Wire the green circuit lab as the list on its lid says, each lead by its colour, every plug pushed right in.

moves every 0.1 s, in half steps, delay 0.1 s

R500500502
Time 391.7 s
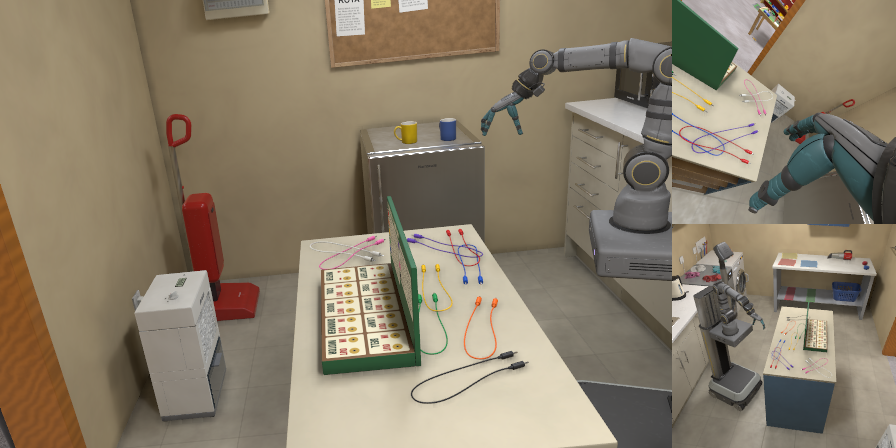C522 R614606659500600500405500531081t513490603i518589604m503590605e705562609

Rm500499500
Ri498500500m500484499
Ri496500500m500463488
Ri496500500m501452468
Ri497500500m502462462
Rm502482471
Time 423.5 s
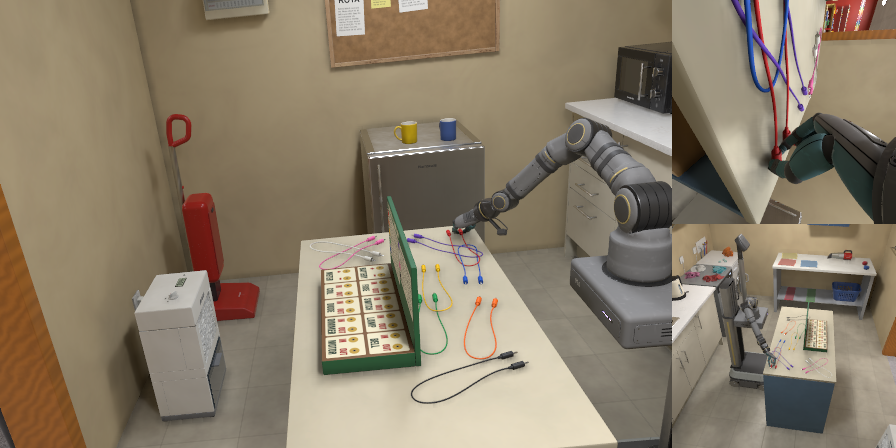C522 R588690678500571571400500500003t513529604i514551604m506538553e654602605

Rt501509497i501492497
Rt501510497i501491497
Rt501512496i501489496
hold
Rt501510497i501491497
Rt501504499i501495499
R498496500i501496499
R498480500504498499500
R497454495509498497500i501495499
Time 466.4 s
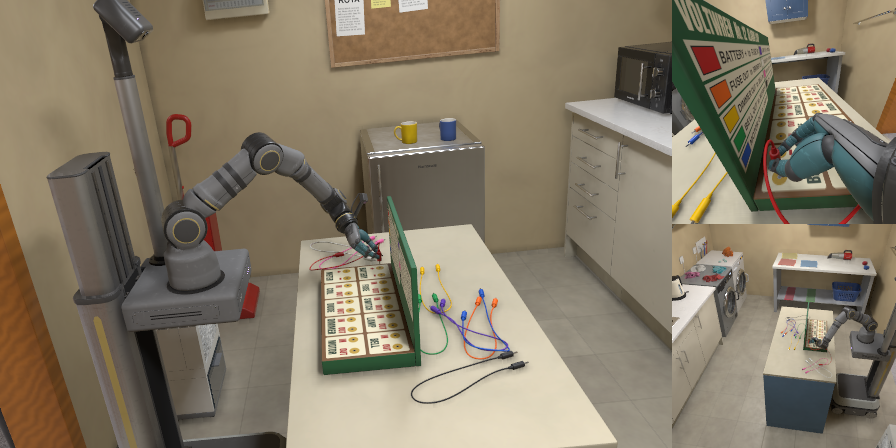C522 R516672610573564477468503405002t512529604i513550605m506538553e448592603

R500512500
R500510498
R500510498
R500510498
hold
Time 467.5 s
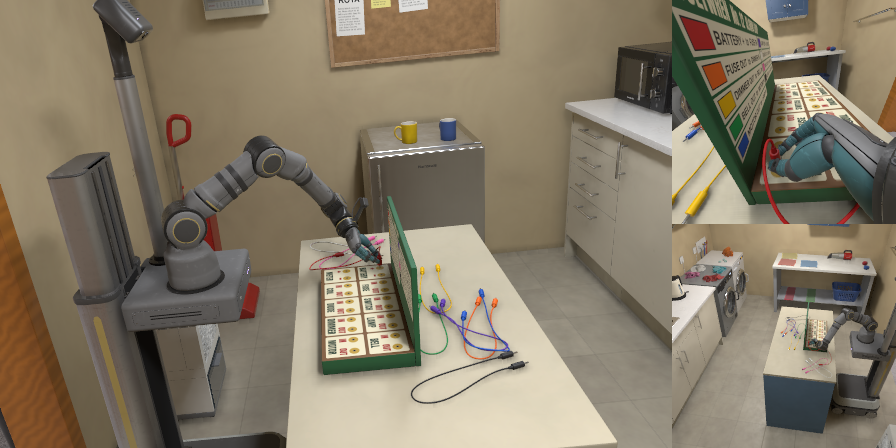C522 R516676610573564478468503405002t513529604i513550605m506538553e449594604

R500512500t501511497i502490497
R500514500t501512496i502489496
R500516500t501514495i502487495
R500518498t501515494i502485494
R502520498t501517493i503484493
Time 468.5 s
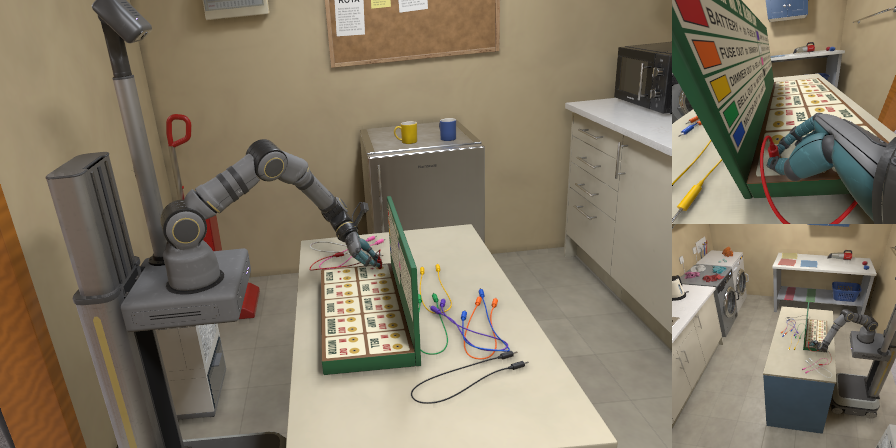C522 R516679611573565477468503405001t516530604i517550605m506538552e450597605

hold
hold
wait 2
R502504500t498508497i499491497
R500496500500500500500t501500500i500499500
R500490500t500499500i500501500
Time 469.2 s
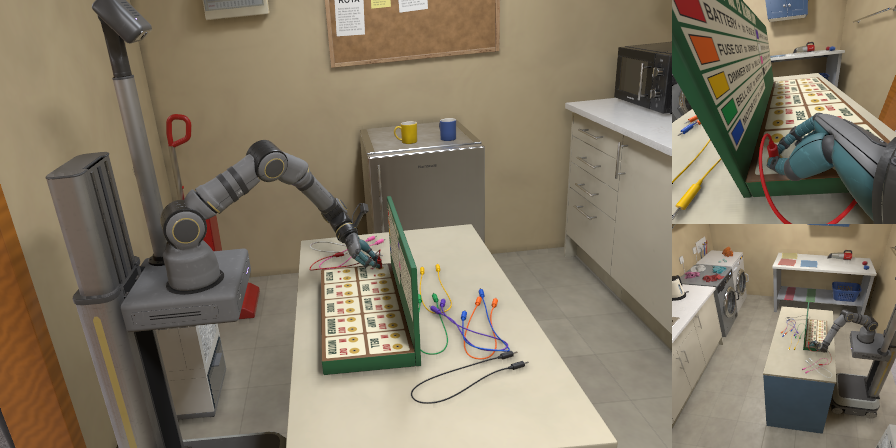C522 R516680611573565477468503405001t516530604i516550605m506538552e450598605

R500484500t500498500i501502500
R500470500501498496500t500498500i501502500
R500454500499494496500t500497500i501502500
R498436502489480492500t499492500i499507500m500499504
R495420503477462492500t498492500i497508500m500499505
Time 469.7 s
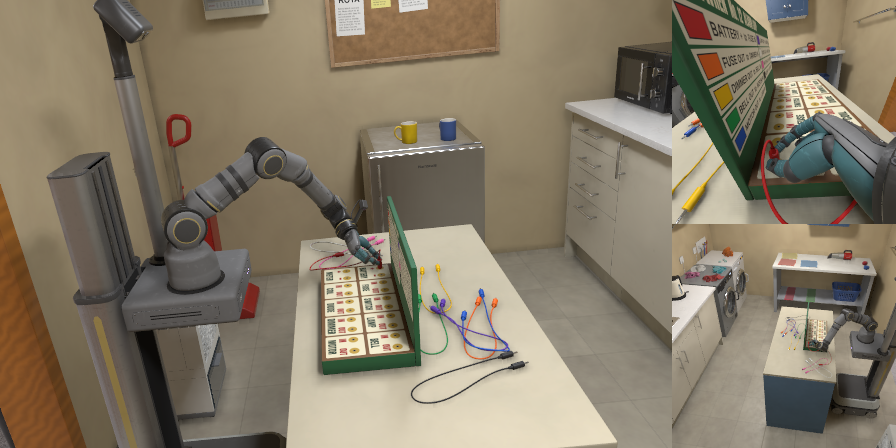C522 R515676611574564478469503405006t515528604i517553605m506538552e449595604

R491416507465444494500i497506500m500500506
R488418512454430494500t498496500i497502500m500500505
R485426516448424497500t498497500m499500505
R482432519446420497500t499498500
R482436521446420497500
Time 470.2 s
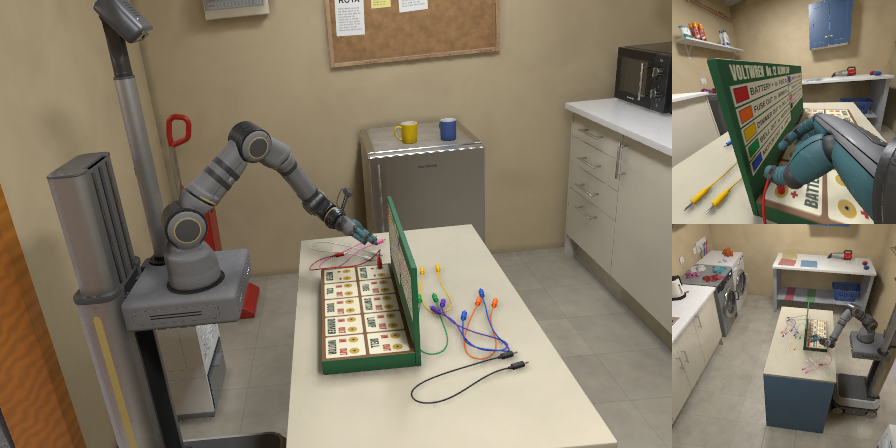C522 R514661613581558492503482402017t513519604i513560605m506537560e440583603

R480438523444422496500m500500501
R477442528443422498500t500501500
R476448534441422498500
R473454540441422498500
R470462546442424496500
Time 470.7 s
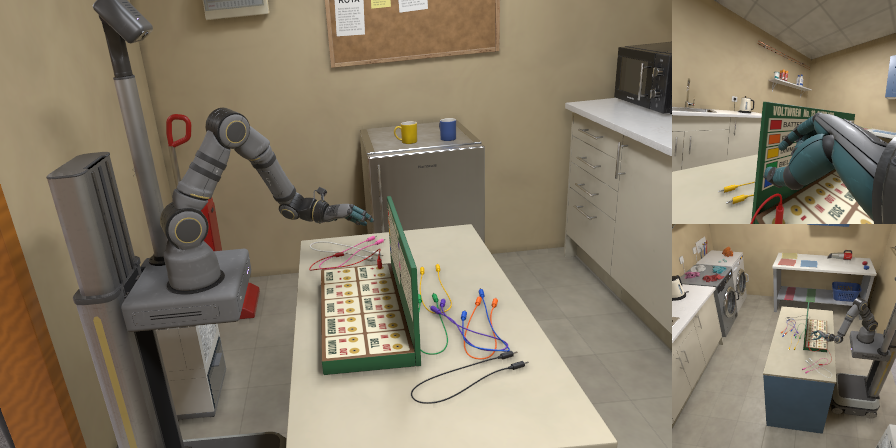C522 R510649619580558514549449430017t513519604i513560605m505536562e429572599

R467472549440424496500
R467480553440426494500
R464486557439426491500
R464490557437426489500
R464494559435428487500
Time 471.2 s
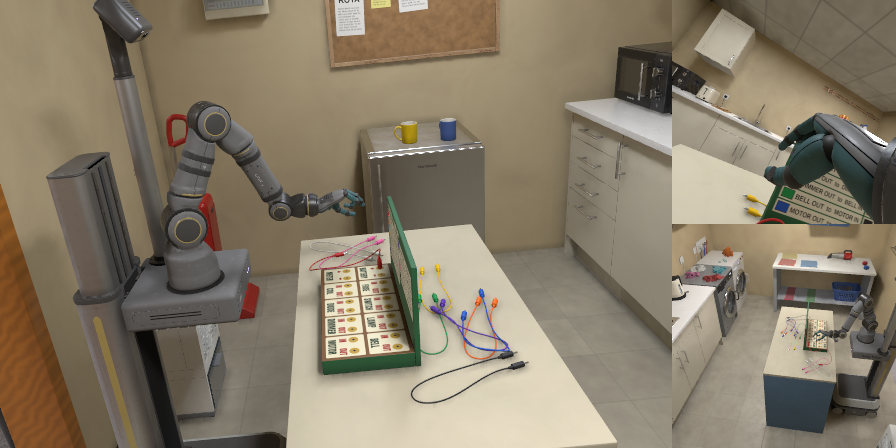C522 R504644629571564528569429486016t513519604i513560605m505536562e420566593

R464498557436428483500
R464504557436430481500
R464510557437430479500
R466520555435432477500
R469528551433432476500
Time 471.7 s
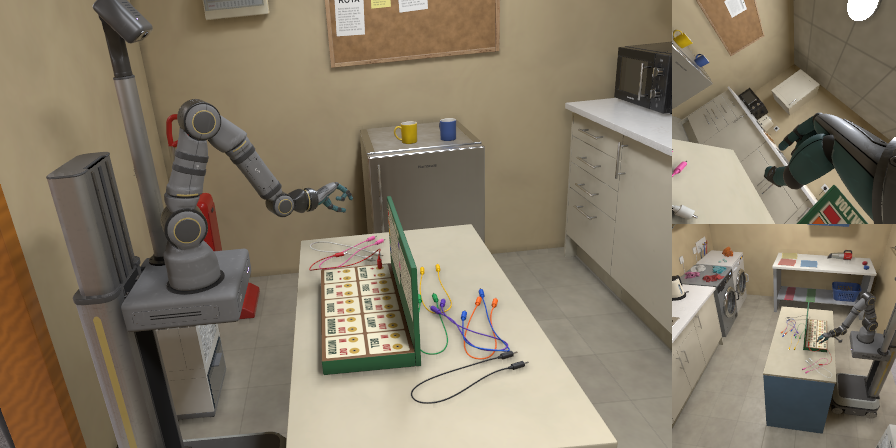C522 R497644641564570530553430548016t513519604i513560605m505536562e416564590

R472538546433434474500
R474548542433434474500
R477556537434436472500
R478562533432436472500
R481566529434438472500
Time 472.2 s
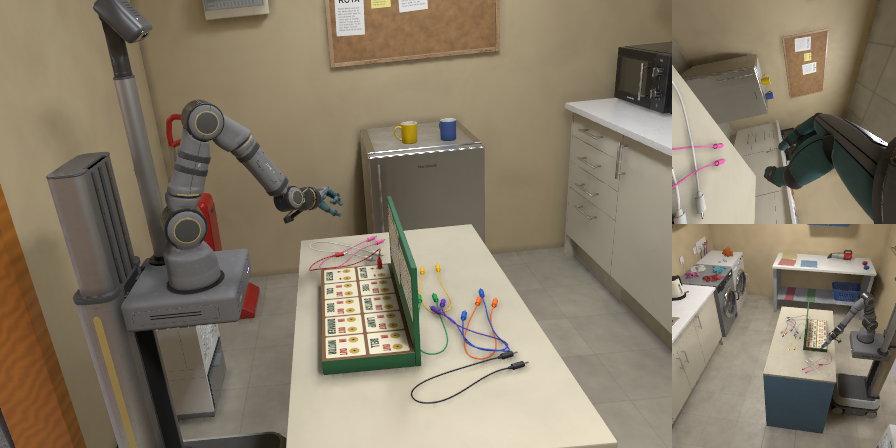C522 R491651650564572526512457589016t513519604i513560605m505536562e418565591

R481566527438442473500
R486556522451452477500
R489542516466466484500
R494524509479478490500
R497514504489488496500
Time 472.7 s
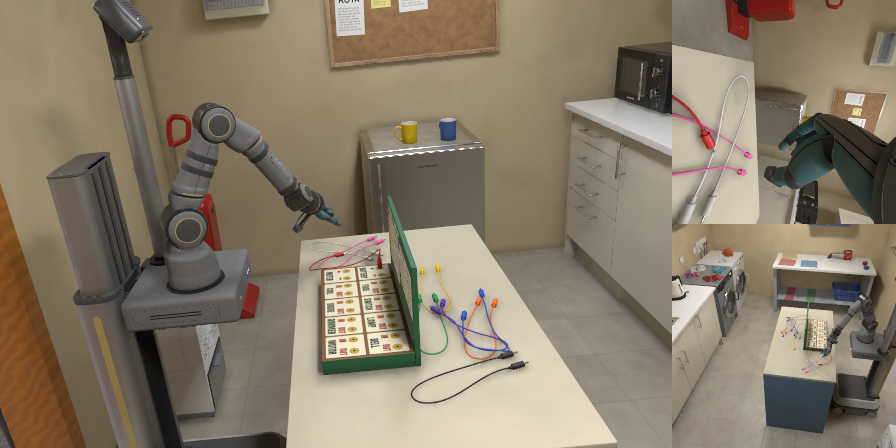C522 R488662655567571522476492597016t513519604i513560605m505536562e423568595

hold
hold
hold
hold
hold
R500516498500502500500
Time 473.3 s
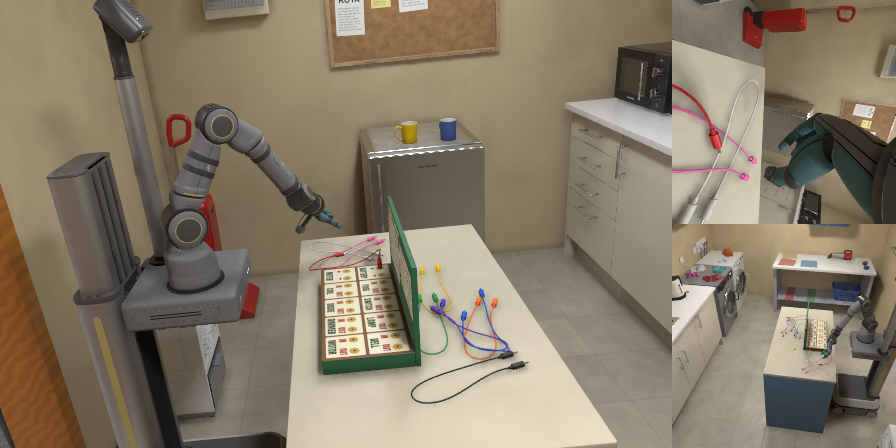C522 R488665656567571522469500595016t513519604i513560605m505536562e424569595

R500538498500504500500
R500574498500508500500
R500604498500510500500
R500618498500510500500
R501616496
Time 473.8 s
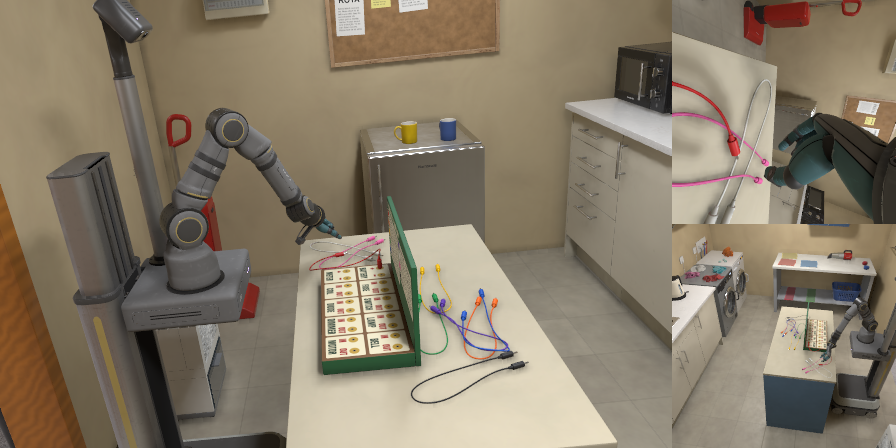C522 R488676656568571520472500596016t513519604i513560605m505536562e430573599

R501586496
R501556496
R500528498
hold
hold
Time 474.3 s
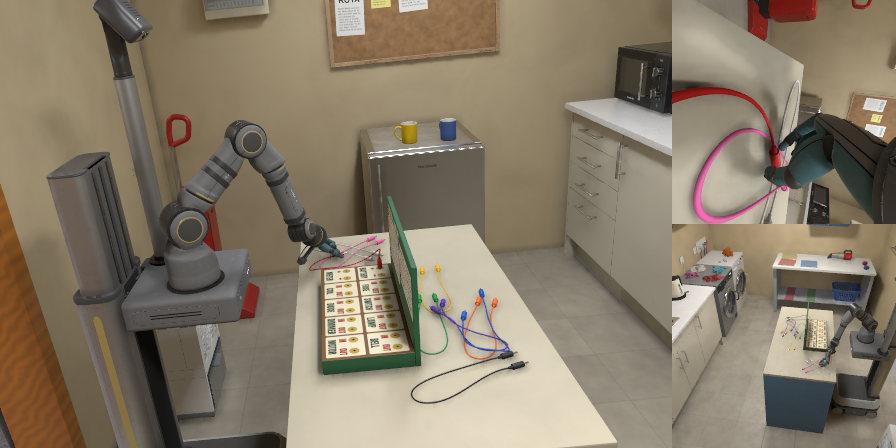C522 R488690656569570518474500597016t513519604i513560605m505536562e439582606

hold
hold
hold
R500500498t500504500i500496500
hold
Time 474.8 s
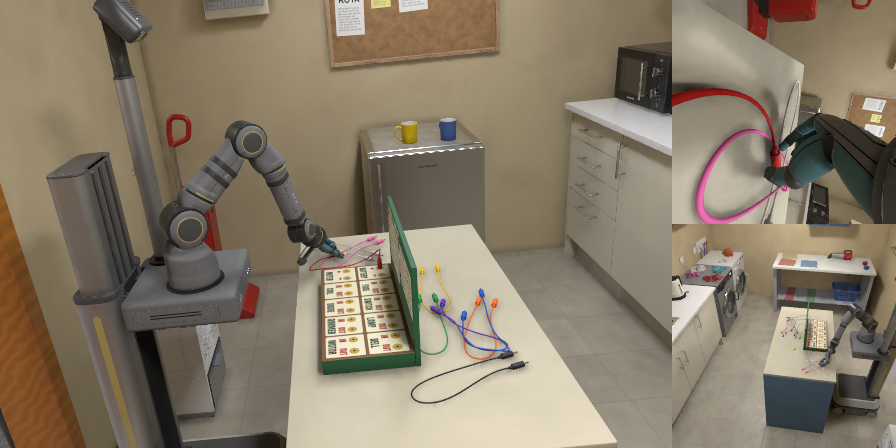C522 R488690656569570519474499597016t513519604i512560605m505536562e439583606

Rt500504500
Rt500504500i501495500
hold
Rt500503500i501495500
Rt500503500i501494500
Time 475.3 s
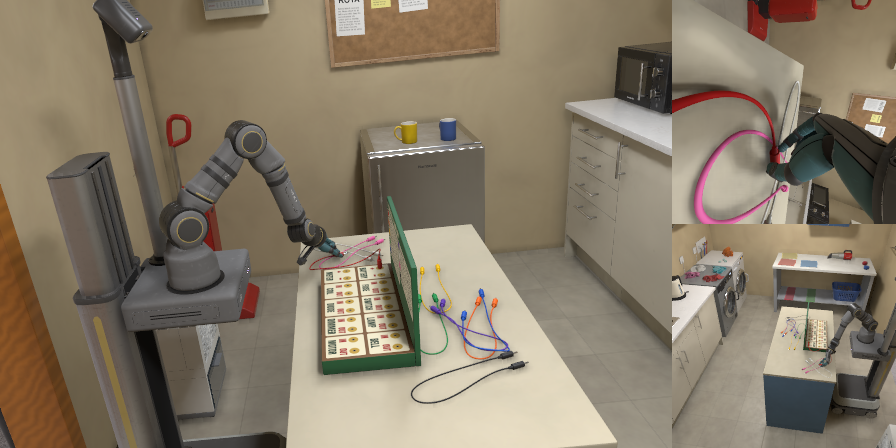C522 R488690656569570519474500597010t513525604i512558606m505536562e439583606

Rt500504500i501493500
Ri501493499
Rt500504500i501491499
Rt500504500i501496499
Rt500501500i501496499
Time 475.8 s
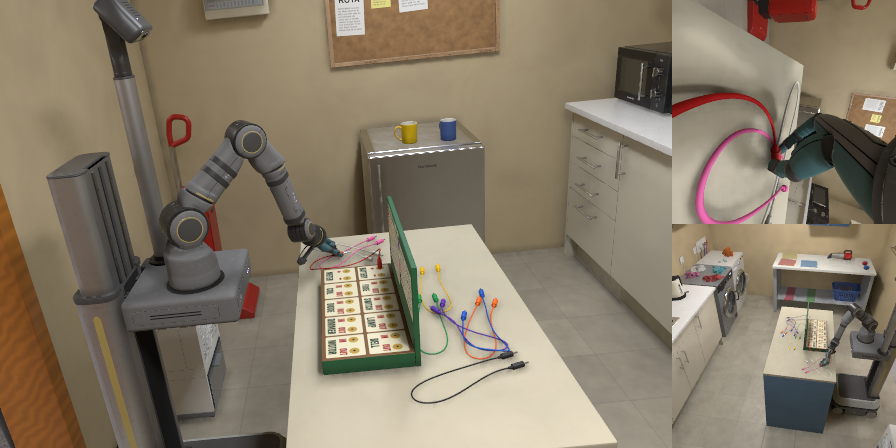C522 R488690656569570519474500597004t513529604i512555606m505536562e439583606

Rt500504499i501491498
Rt501509497i503485496m500500498
Rt501515494i503480493m500500497
Rt501515494i503480493
Rm500500497
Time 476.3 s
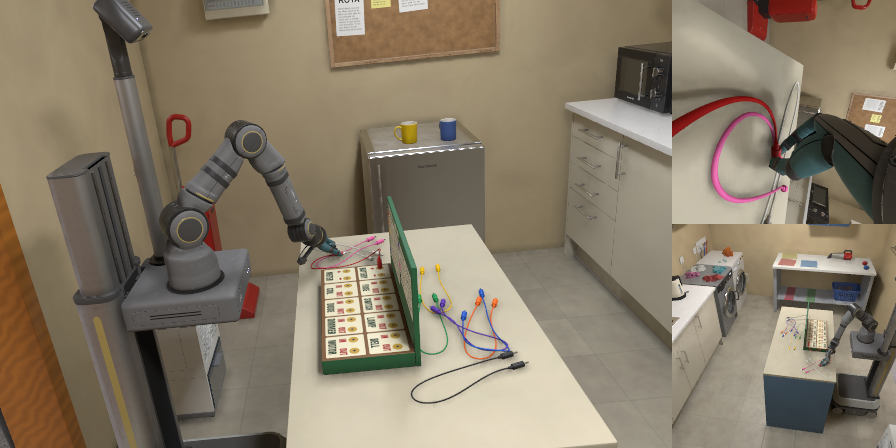C522 R488690656569570519474500597000t513532604i513552606m505537561e439583606

hold
Rm500500497
hold
R501504496
Rm500500498
hold
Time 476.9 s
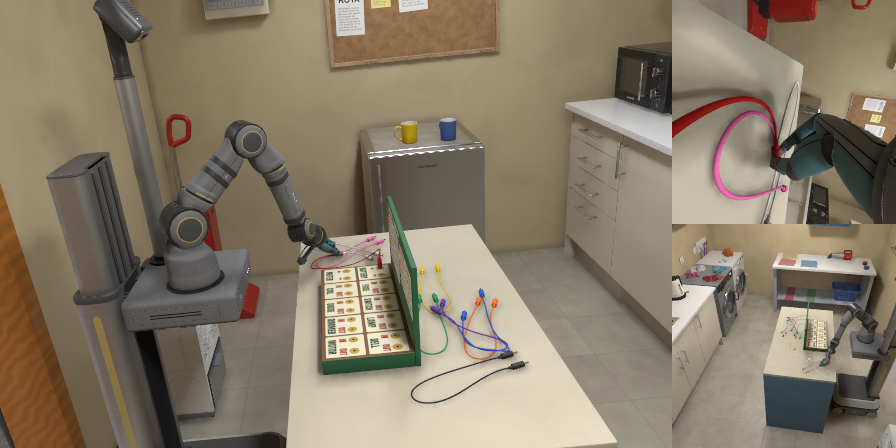C522 R488690656569570519474500597000t513533604i513552606m505537557e439583606

hold
R501486496500500498500m500500498
R501466494503504496500
R504426490512516500500
R506386487524530504500t502512496i503484495m500501499
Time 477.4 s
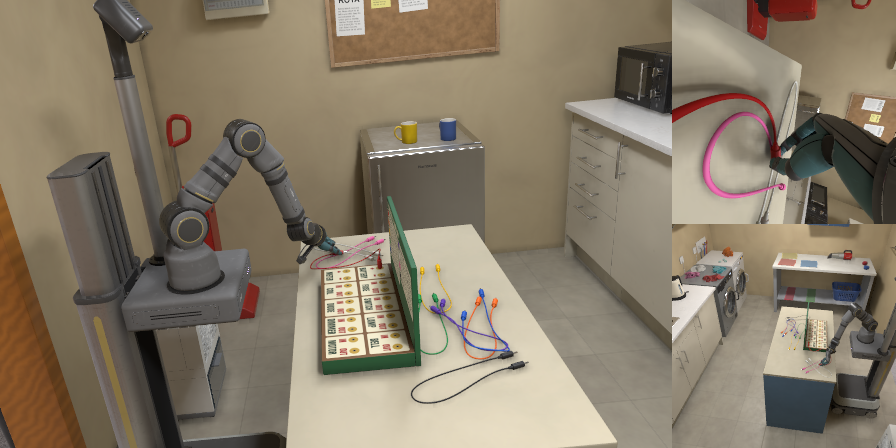C522 R488687656570569518475499597000t513532604i513551606m505537554e438582605

R510358479537548510500t501507498i502490497m500501499
R511346471546558514500t501506498i502491497
R514348468556564518500t500507498i501491497
R514356464561566521500t501510497i502489496
R520374455565566523500t501512496i501488496
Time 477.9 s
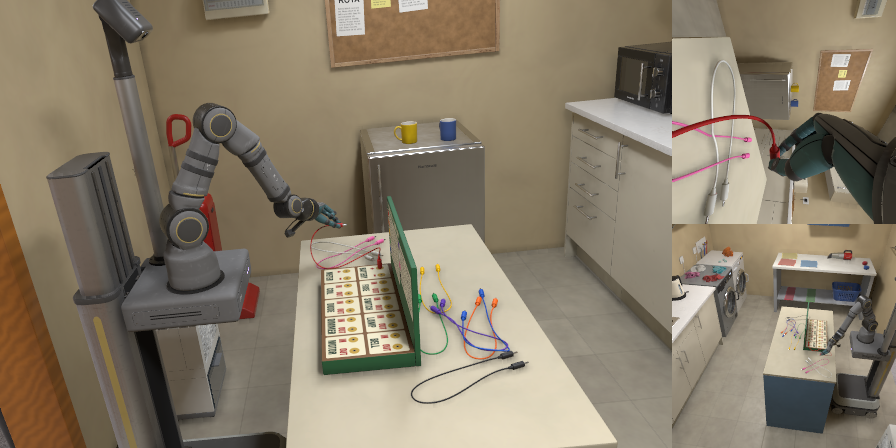C522 R490661652569571514509473596002t513530604i513550606m505538553e423568596

R526392444565566525500t501514495i502487495
R532414430565566525500t502515494i502485494
R536434421564566527500t501514495i502487495
R539456413562566527500t502515495i503486495
R542472408562566529500t501510497i501490497
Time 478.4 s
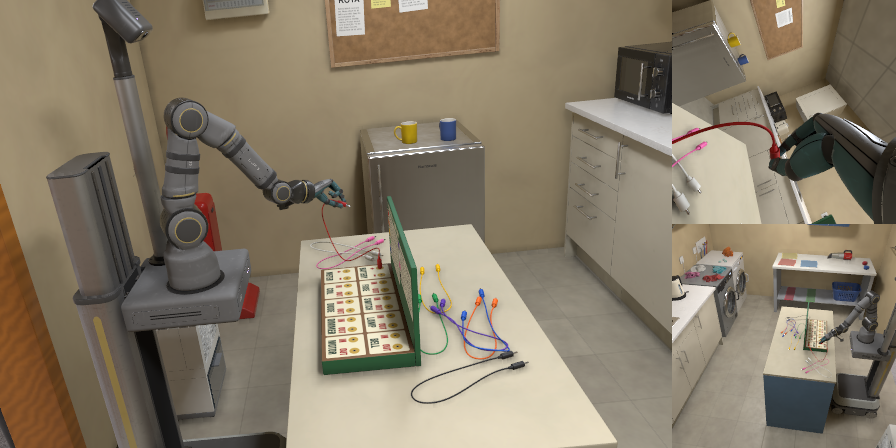C522 R495642640563576516553443563001t513531604i513550605m505538553e409563588

R543486406562566529500t501507498i501493498
R543494404562566527500
R543498404563566525500
R543500404563566521500
R543500402566568517500
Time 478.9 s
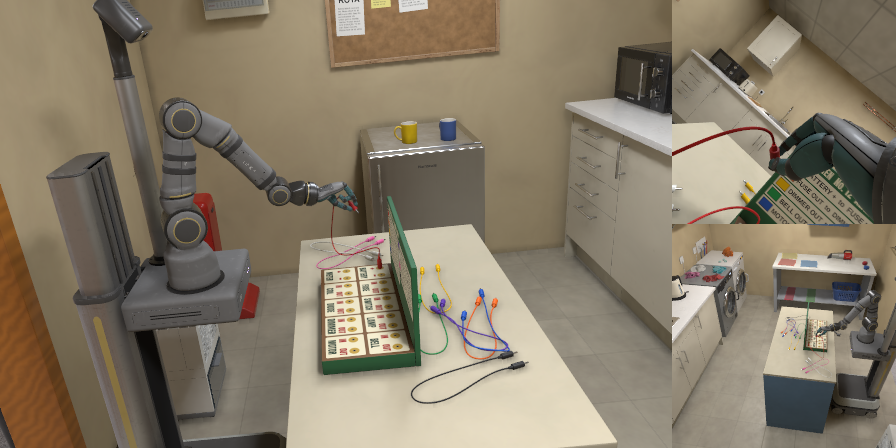C522 R501640624558579522578439513001t513530604i513551606m505538553e406562585

R544502400566568515500m500500501
R544508400567568513500t501509497i501491497
R542518398565568513500t501508497i501492497
R541538402563570513500
R541560404562570515500
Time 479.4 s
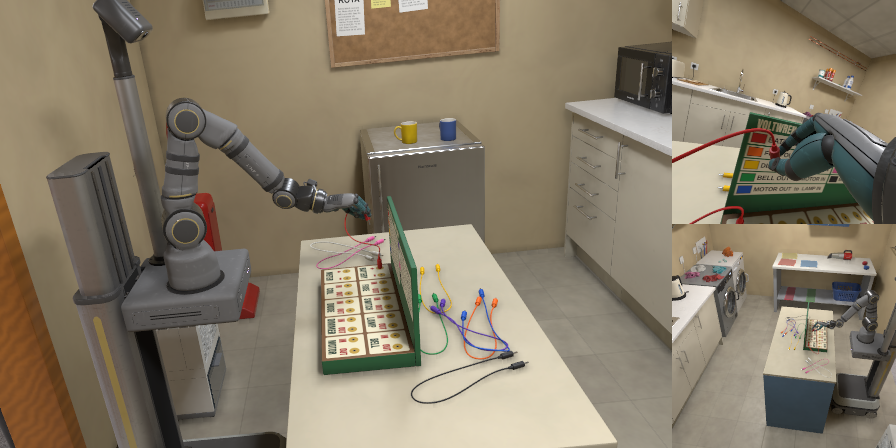C522 R510641603562573530574459448001t513530604i513550606m505538554e409562585

R537590413560570516500t501509497
R534614423556568518500t501508498i501492498
R527626440545558520500t501509497i501491497m500500499
R518620456533546518500t502511497i502489497
R511590473520528514500t502513496i502487496
